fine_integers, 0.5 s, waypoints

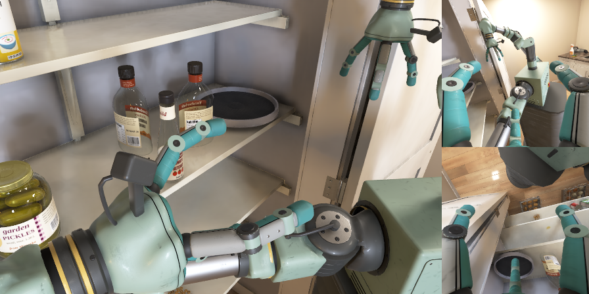R 313 32 261, 0 0 -100, 0 100 0, 142, tips 0 -82 147, 71 41 147, -71 41 147. L -87 392 294, 49 -87 3, -83 -46 31, 128, tips 0 72 147, 62 -36 147, -63 -36 147. Camera -354 451 509, 85 -10 -51, -11 -99 2
31257,3207,26124,-2,-31392,31,14210,0,-8181,14669,7068,4080,14675,-7069,4079,14675,-8748,39219,29430,16026,-6252,13669,12786,0,7172,14683,6222,-3586,14668,-6257,-3615,14653

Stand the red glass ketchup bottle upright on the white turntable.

31258,3195,26128,-3,-31406,11,14210,0,-8180,14669,7067,4079,14675,-7068,4078,14675,-658,35329,31193,18288,-8717,5533,12779,0,7200,14698,6195,-3617,14714,-6197,-3642,14714
